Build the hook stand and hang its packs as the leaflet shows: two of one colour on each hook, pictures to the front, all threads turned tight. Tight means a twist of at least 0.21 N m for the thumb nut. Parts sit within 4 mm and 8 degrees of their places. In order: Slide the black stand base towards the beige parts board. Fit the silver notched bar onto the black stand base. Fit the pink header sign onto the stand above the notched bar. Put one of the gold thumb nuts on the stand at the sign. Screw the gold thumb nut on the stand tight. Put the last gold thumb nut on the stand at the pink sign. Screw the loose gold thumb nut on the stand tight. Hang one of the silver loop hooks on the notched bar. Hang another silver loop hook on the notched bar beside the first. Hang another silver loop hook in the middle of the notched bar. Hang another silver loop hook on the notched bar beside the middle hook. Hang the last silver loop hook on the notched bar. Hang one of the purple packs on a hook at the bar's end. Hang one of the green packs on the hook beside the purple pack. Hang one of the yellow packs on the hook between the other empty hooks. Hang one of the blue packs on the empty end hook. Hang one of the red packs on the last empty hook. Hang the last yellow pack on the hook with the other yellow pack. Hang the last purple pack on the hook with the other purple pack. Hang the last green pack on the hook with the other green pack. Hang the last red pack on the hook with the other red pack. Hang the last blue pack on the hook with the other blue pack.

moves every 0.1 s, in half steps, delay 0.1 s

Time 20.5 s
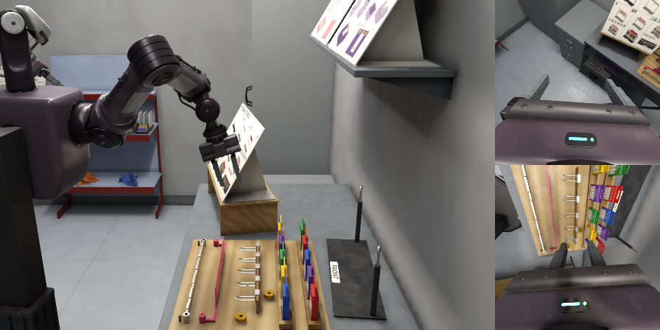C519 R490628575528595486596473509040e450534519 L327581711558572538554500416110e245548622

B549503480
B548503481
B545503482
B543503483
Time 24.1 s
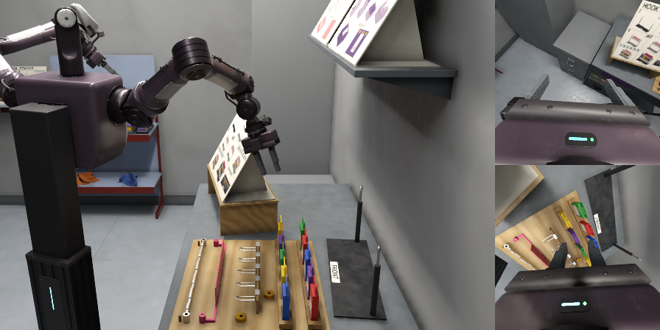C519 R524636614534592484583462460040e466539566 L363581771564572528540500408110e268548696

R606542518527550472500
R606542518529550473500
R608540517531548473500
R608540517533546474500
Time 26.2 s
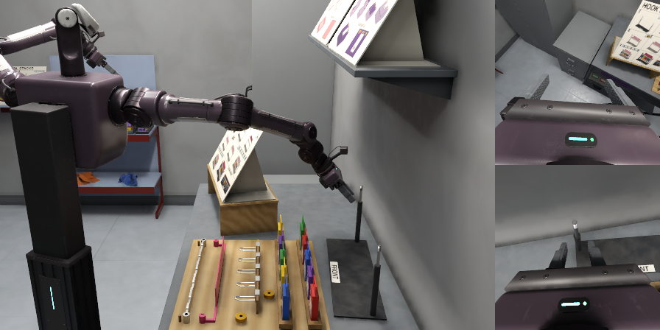C519 R591663626566575492489500401040e493579586 L363581771564572528540500408110e268548696

hold
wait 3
R507510496
R520524496
R530536496
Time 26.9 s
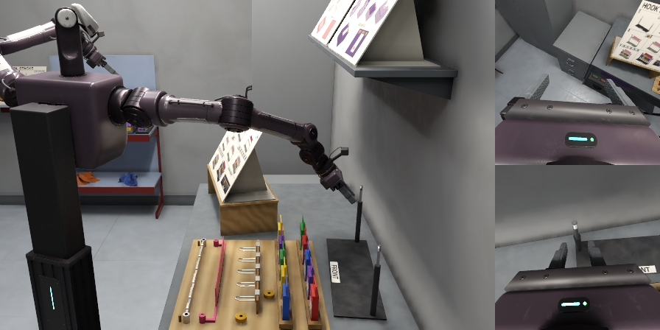C519 R593665626566575493489500401040e493580587 L363581770564572528540500408110e268548696

R534542495
R527536494
R520522496
R507508496
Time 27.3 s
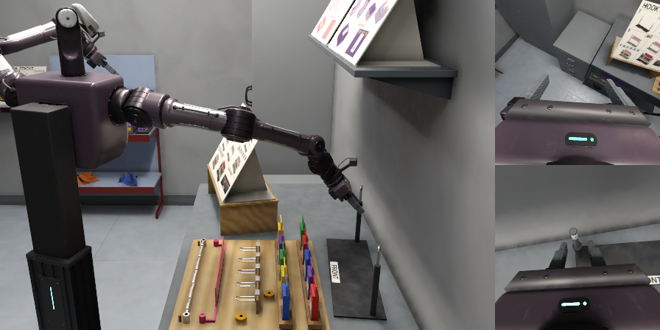C519 R600674626566575492489500401040e495590593 L364581771564572528540500408110e268548696

hold
R497496497
R498498498500500500460
hold
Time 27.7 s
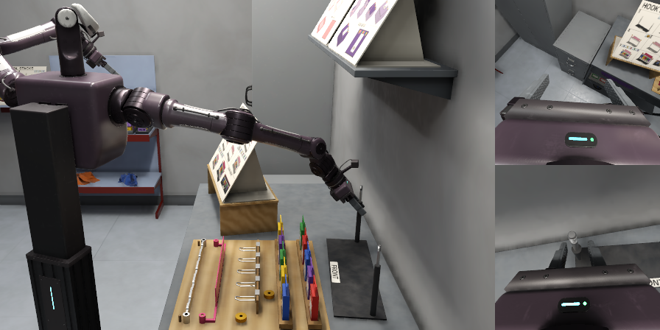C519 R601675625566575492489500401040e495592595 L363581770564572528540500408110e267548696

R498498498
hold
hold
hold
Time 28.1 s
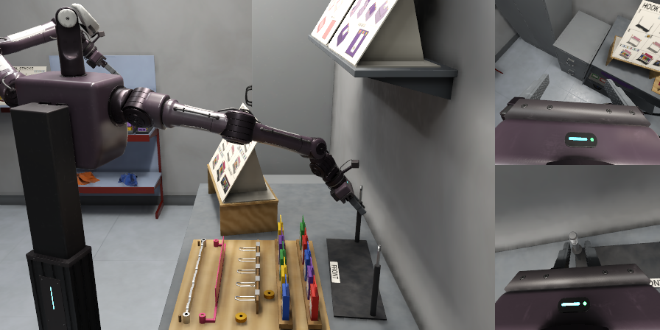C519 R601675625566575492489500401028e495592595 L364581771564572528540500408110e268548696

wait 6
R496496499
hold
hold
R488496501
R480496502
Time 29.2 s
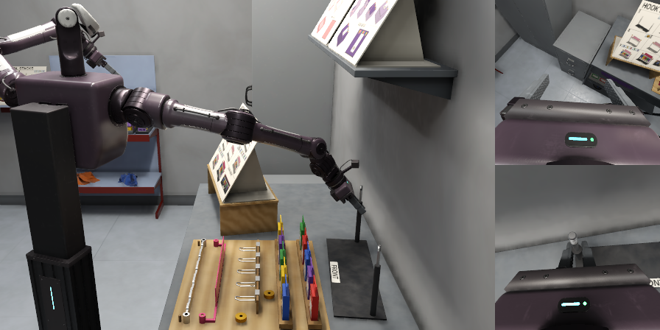C519 R601675625566575493489500401016e495592595 L364581771564572528540500408110e267548696

R473496506
R467496507500500500500
R463496508
R464496506
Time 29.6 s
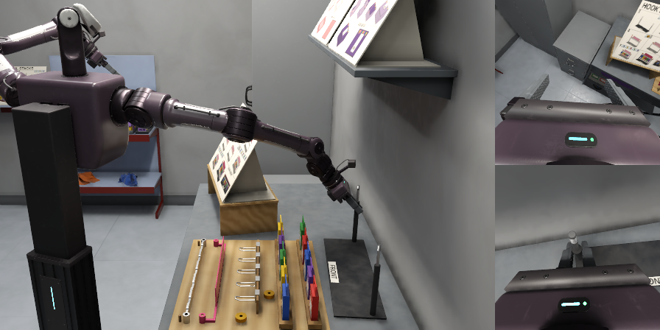C519 R598675626567574492489500401016e494589593 L364581770564572528540500408110e267548696

R470496504
R472496504
R473496506
R471496506
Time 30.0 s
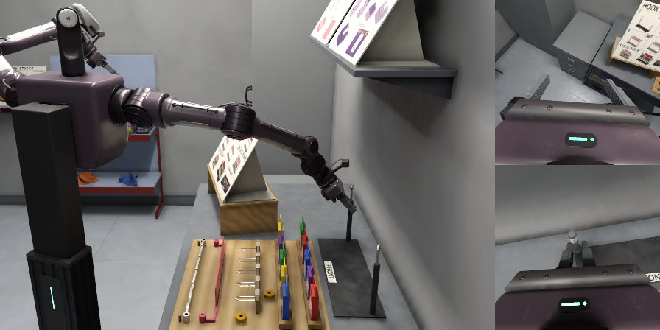C519 R593675628567574492489500401016e494586590 L364581771564572528540500408110e267548696

R471496506
R475496506 L494500499
R480496504
hold
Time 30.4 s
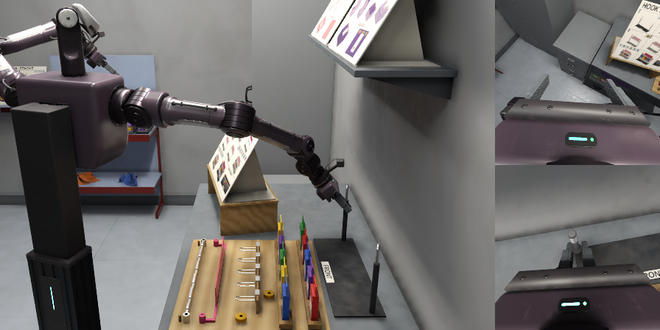C519 R589675628566574492489500401016e494584589 L364581770564572528540500408110e267548696

hold
R496496499500500500500
hold
hold
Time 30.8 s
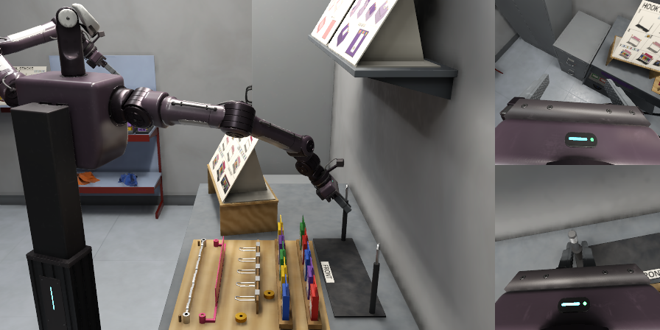C519 R589675628566574492489500401016e494584589 L364581771564572528540500408110e267548696

hold
R498498498
hold
hold
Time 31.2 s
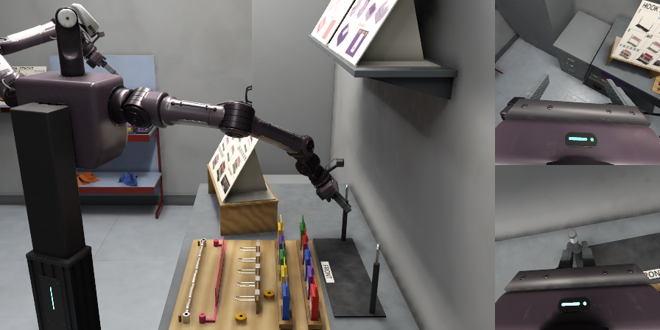C519 R589675628566574492489500401016e494585589 L363581771564572528540500408110e267548696

hold
R498498498500500500518
hold
hold
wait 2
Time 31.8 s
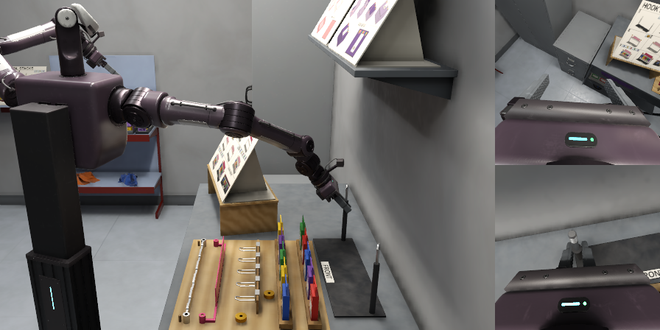C519 R589675628566574492489500401017e494585589 L363581771564572528540500408110e268548696

hold
R494494499
R478480503
R464466504
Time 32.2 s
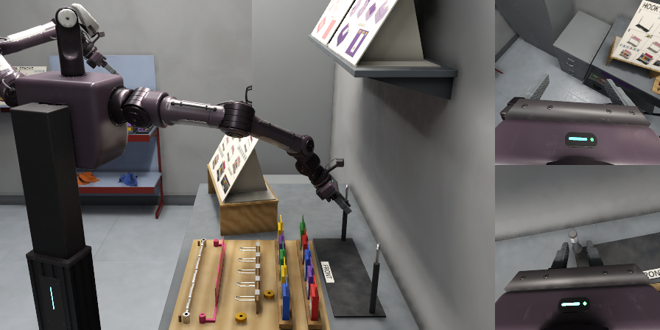C519 R589675629566574492488500401034e494585589 L364581771564572528540500408110e268548696

R460460503500496502500
R455462500497492505500
R442474488492482510500
R425488473489474515500
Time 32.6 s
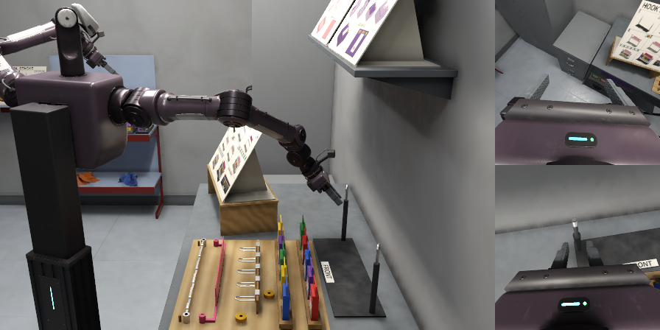C519 R579667629565576494493498400034e492576584 L363581771564572528540500408110e267548696

R407494459489472515500
R395498449491472514500
R388502445491472514500
R388504446491470514500
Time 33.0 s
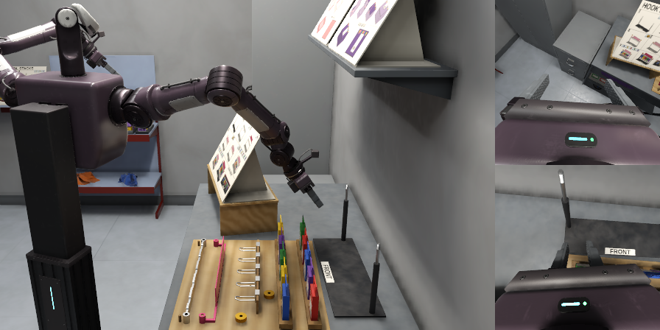C519 R559666619557582500515490402034e486558577 L364581771564572528540500408110e268548696

R390506446491464514500
R392510444491458516500
R392514444490450519500
R390518444490444519500
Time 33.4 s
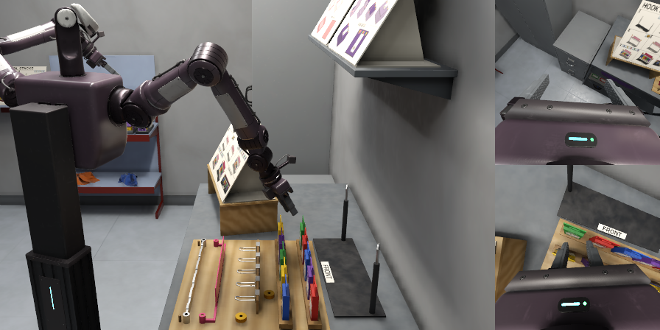C519 R535668607546588509544486411034e476543573 L363581771564572528540500408110e268548696

R390518444494444518500
R392516444497448515500
R392516444498454511500
R392516444498456511500
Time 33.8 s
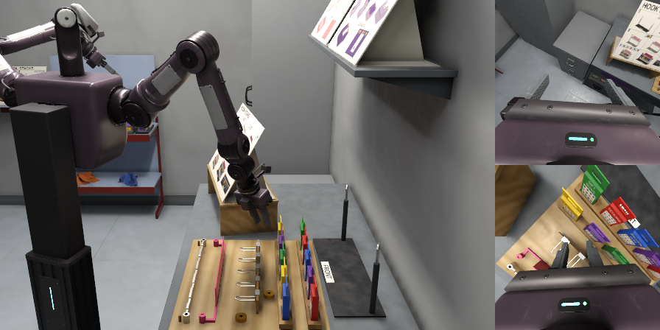C519 R511672595529594520577489437034e469535573 L363581771564572528540500408110e268548696

R392516444500454510500
R392516444502452508500
R391514448504454507500
R389512452506456507500
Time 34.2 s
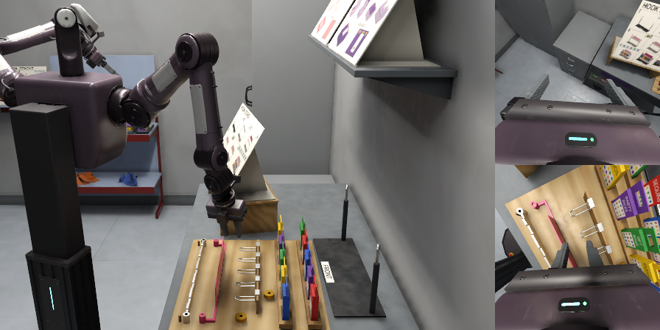C519 R487676582514595528594495468034e469535574 L363581771564572528540500408110e268548696

R395508459505462505500
R407504467505470503500
R429500476503480503500
R456500485502488502500
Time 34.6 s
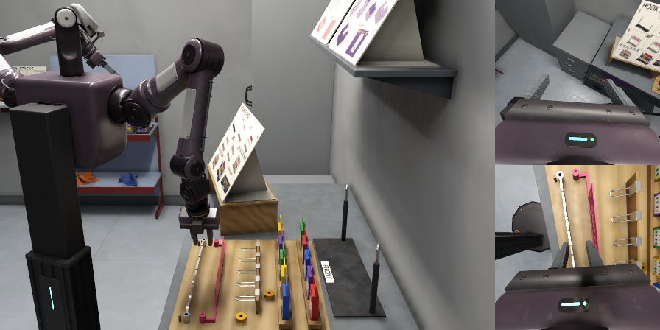C519 R466677574503594534600499493034e472539573 L363581771564572528540500408110e268548696

R478500493
hold
hold
hold
hold
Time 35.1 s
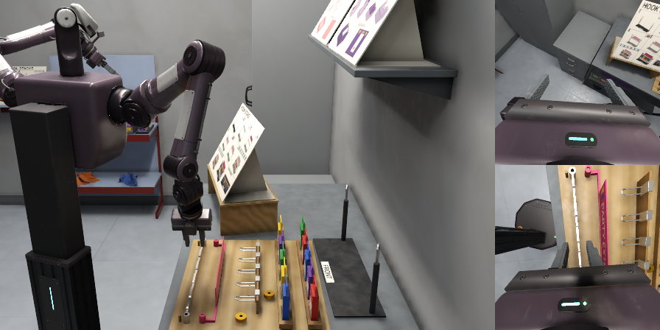C519 R462677573502594534600500496034e473541572 L363581771564572528540500408110e268548696

R500500498
R502502498
hold
hold
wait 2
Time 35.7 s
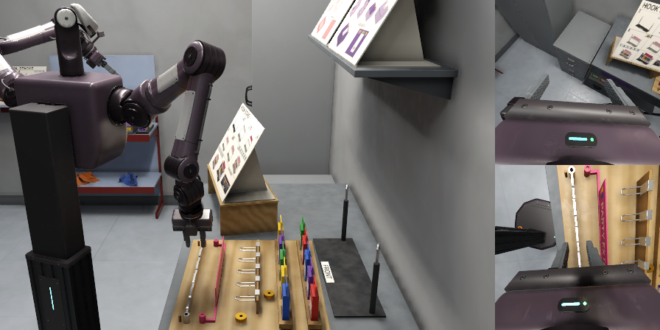C519 R463677573502594534600500496034e473541572 L363581771564572528540500408110e268548696

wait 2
R499512496492500502500
R498528492484500501500
R498544490475500499500
R497558486467500497500
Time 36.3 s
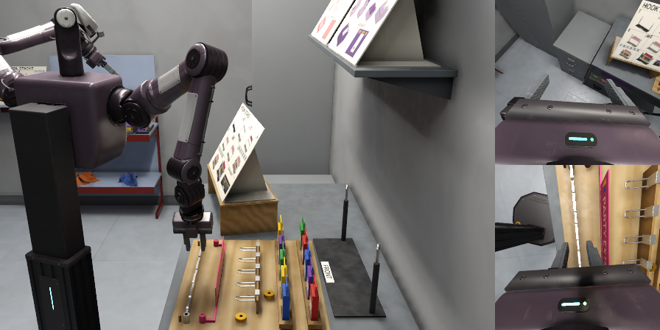C519 R463682572501596526600500496034e475542573 L363581771564572528540500408110e268548696

R495566487465500499500
R496568489467500501500
R500558492479500498500
R501546496491500498500
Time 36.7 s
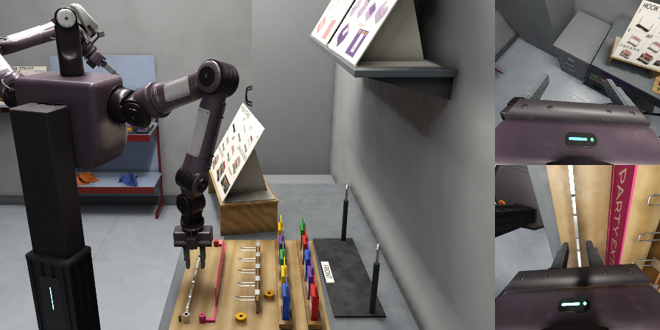C519 R462696570502600503600498497034e482553574 L363581771564572528540500408110e268548696

R499534496e521540512
R498522498498500500500e518530517
R498510498e508514509
hold
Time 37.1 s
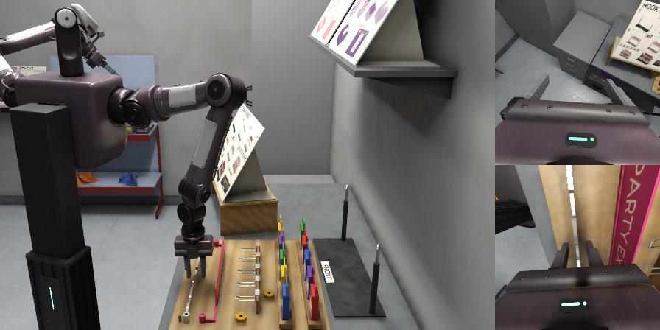C519 R462703570502600500600498497034e487562577 L363581771564572528540500408110e268548696

R498500498
R498500498500500500466
R498500498
hold
hold
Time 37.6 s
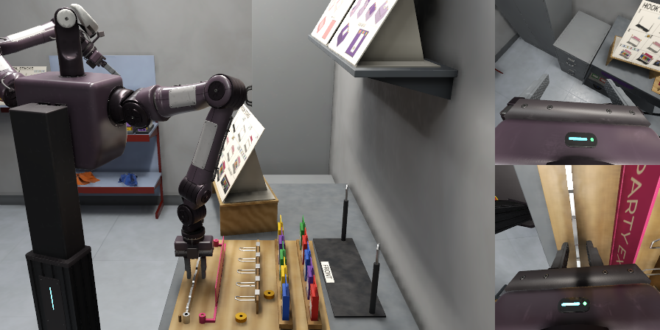C519 R462703569502600500600498497034e487563577 L363581771564572528540500408110e268548696

hold
hold
hold
hold
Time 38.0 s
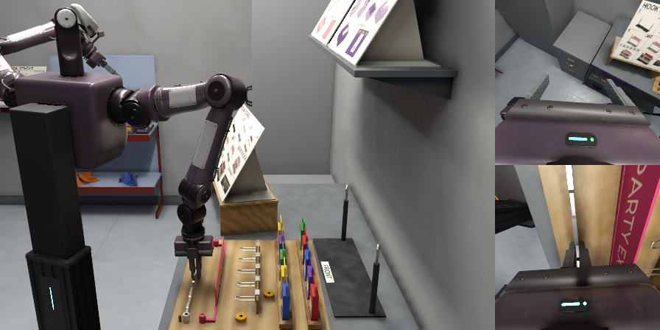C519 R462703569502600500600498497006e487563577 L363581771564572528540500408110e268548696

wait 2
R500480498
R500460498
R502448498
R509440496
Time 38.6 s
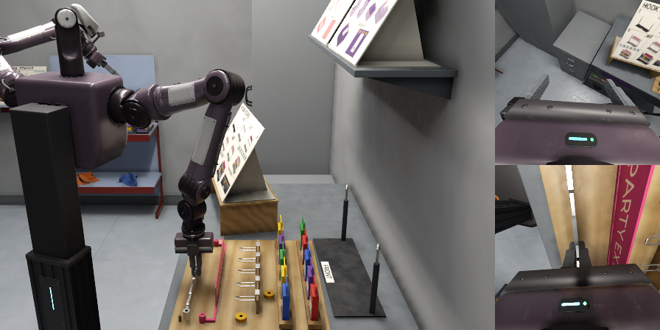C519 R463699569502600500600498497006e485558576 L364581771564572528540500408110e268548696

R533436491
R559436487
R575438486
R583438486
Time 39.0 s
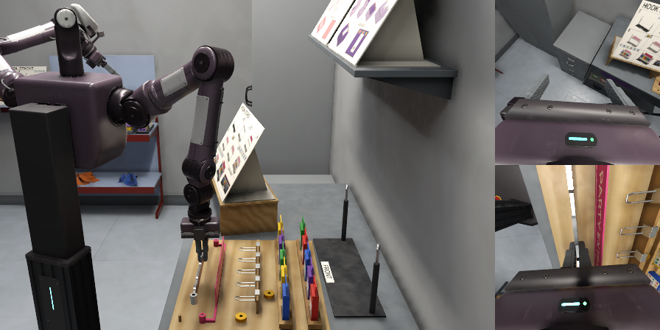C519 R470686568502600500600498497006e478542578 L363581771564572528540500408110e268548696

R587440487
R588444489
R590450491500498500500
R593454496
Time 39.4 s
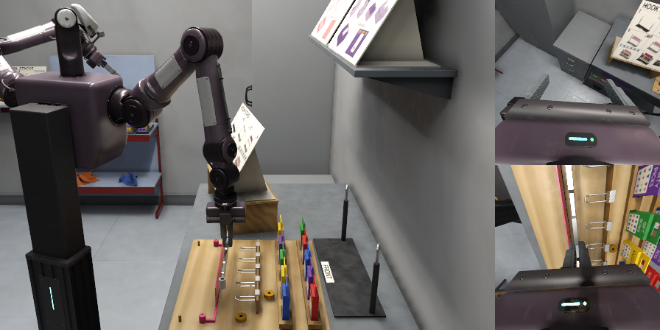C519 R489673566502600500600498497006e471531582 L363581771564572528540500408110e268548696

R597460502500500502500
R599464505
R599466505
R597464505
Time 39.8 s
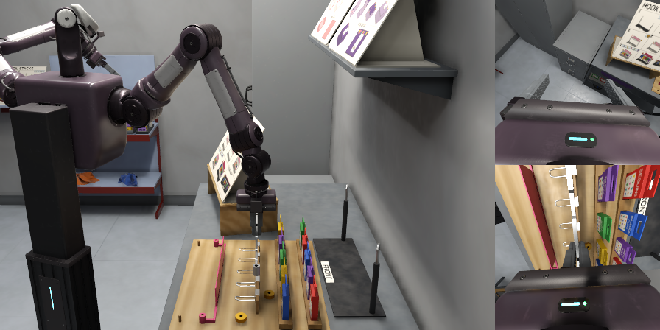C519 R511664566500600500600500497006e471530585 L363581771564572528540500408110e268548696

R595462504
R595462502
R595462504500498500500
R597462504
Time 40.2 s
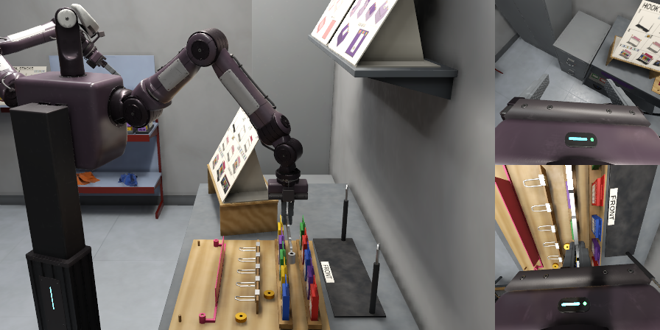C519 R533657568500600500600500497006e475534586 L364581771564572528540500408110e268548696

R593464504
R585468504
R564474503
R541482501
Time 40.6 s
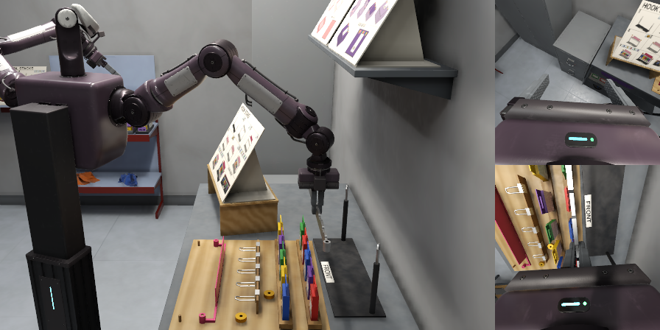C519 R554649569500600500600500498006e482542588 L364581771564572528540500408110e268548696

R518490498
R502494500500500500500
hold
hold
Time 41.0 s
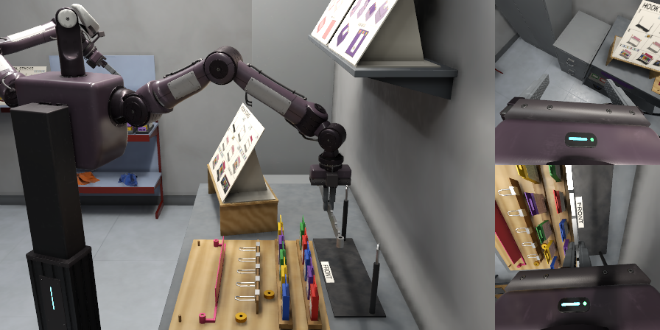C519 R560648570500600500600500498006e485546589 L364581771564572528540500408110e268548696

hold
hold
hold
R495494497
hold
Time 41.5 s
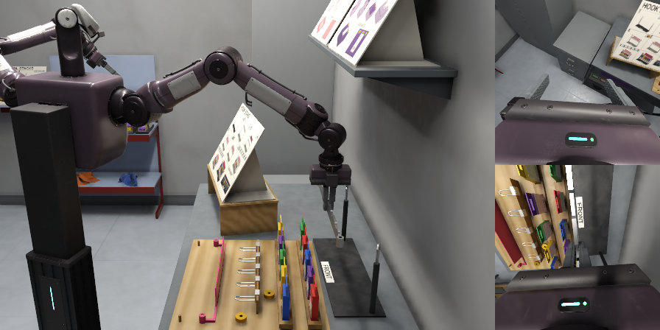C519 R560648570500600500600500498006e485546589 L364581771564572528540500408110e268548696

hold
hold
hold
B503497501
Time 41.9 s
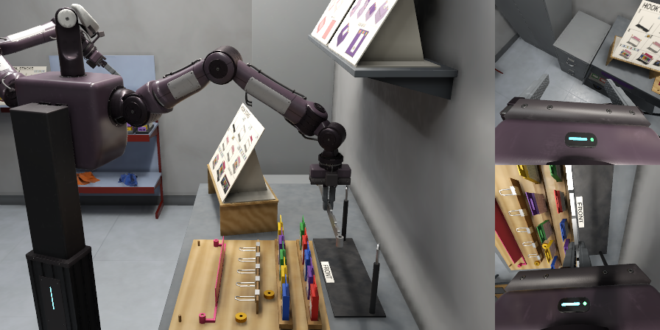C519 R560647569500600500600500498006e485545589 L363581771564572528540500408110e268548696

B510487502
B519476504
B523471505
R513508503 B519475504
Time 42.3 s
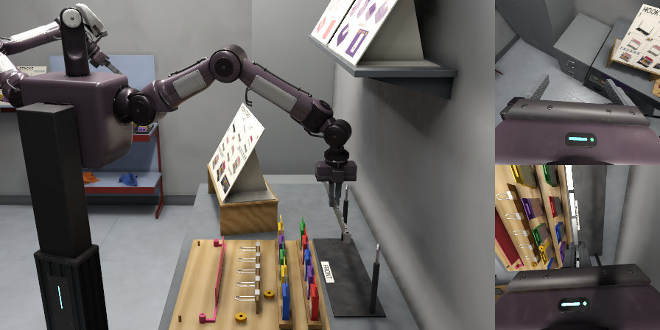C519 R565646572500600500600500499006e491546592 L366580772564571529541500409110e274548698

B510486501
hold
hold
hold
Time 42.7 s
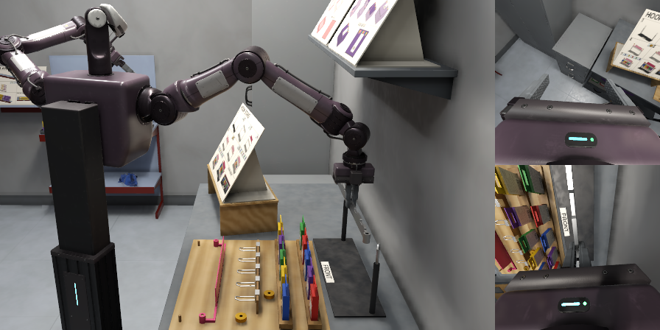C519 R577649577499600500600501499006e500545595 L379581776563572529541500409110e281548699

hold
hold
hold
hold
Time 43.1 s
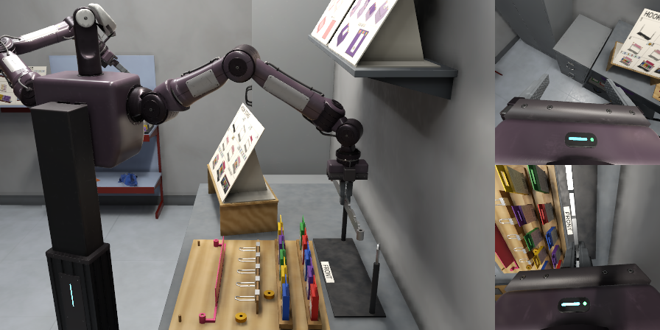C519 R574647577500600500600500499006e499546595 L375581775563572529541500409110e281548700

hold
hold
R489492496 L487498497
hold
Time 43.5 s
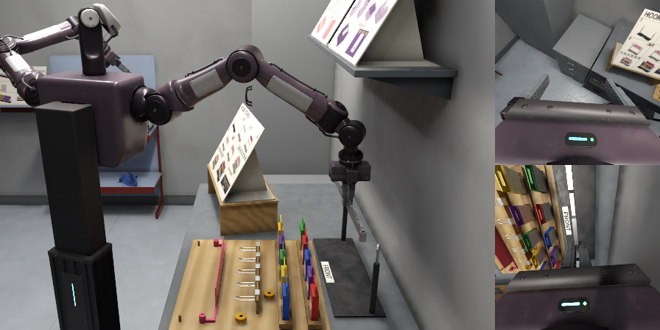C519 R575647576500600500600500499006e499545595 L376580775563572529541500409110e281548699

hold
hold
hold
hold
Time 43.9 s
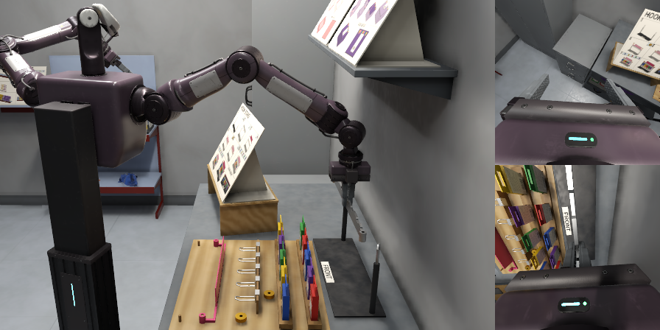C519 R575648577499600500600501499006e500546595 L377581776563572529541500409110e281548700

hold
hold
R496494501
R498494500
